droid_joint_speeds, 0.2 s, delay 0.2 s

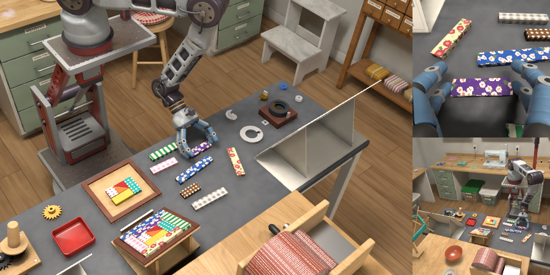R joints -34 80 129 26 -78 105, 558 168 30, 80 4 -60, 4 -100 0, 95, tips 18 -58 147, 18 53 147, -18 56 147, -18 -56 147. Torso joints 614. Base. Camera 1393 -540 1200, -53 46 -72, 62 78 5

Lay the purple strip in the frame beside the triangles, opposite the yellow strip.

[0.53, -0.07, 0.38, -0.43, -0.39, -0.14, 0.35, 0.000, 0.000, 0.000, 0.000, 0.000, 0.000, 0.000, 0.000, 0.000, 0.000, 0.000, 0.000, 0.000, 0.000, 0.000, 0.00]
